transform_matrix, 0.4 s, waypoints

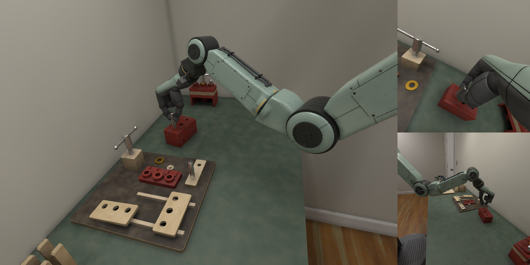R 734 -266 936, 4 -1 -100, 97 -23 5, 0, tips 20 43 148, 21 70 150, 8 53 76, -13 51 67. Base. Camera 398 342 1302, 31 -78 -54, -94 -32 -9
matrix: 0.229 0.973 0.043 0.734 0.974 -0.228 -0.014 -0.266 -0.003 0.045 -0.999 0.936; gripper: 0.000; thumb: 0.020 0.043 0.148; index: 0.021 0.070 0.150; middle: 0.008 0.053 0.076; ring: -0.013 0.051 0.067
base: 0.000 0.000 0.000

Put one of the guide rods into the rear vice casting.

matrix: 0.229 0.973 0.030 0.734 0.974 -0.229 -0.007 -0.267 0.000 0.031 -1.000 0.929; thumb: 0.021 0.056 0.143; index: 0.024 0.058 0.145
